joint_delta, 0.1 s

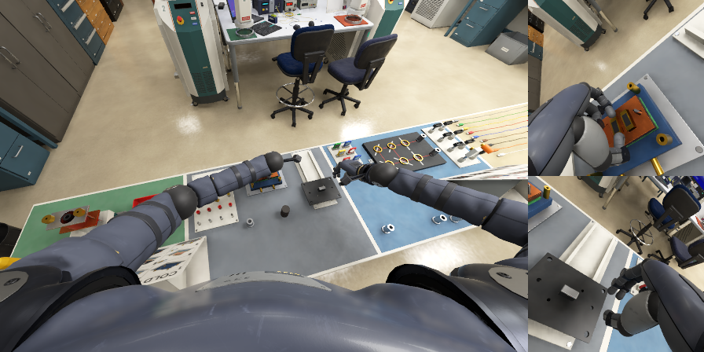R joints 37 67 -71 104 34 -36 47, 489 -318 98, 0 0 -100, 98 21 0, 23, tips 15 28 124, 24 66 126, 6 66 125, -10 40 66, -21 39 59. L joints 43 3 -72 67 9 -78 78, 556 -14 47, -9 4 -99, -97 -24 8, 15, tips 17 -26 107, 17 -66 108, 7 -45 63, -10 -42 56, -22 -42 51. Torso joints 889. Base. Head 0 59. Camera 118 -1 735, 52 0 -85, -1 -100 0

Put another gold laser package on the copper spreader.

R500500500499501500499499t500500500i500500500m500500500r500500500l500500500 L500499500497496506503485t500492497i501509496m500500500r500500500l500500500 B500500500
